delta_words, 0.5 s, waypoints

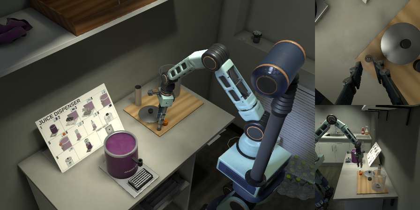R 40 1340 1344, -15 99 -3, -24 -1 97, 31. Base. Camera 2245, 1 68 73, 100 -2 0

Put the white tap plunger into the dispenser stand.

R left 6 down 44 away 1 tipnear 1 tipright 1 B500500500
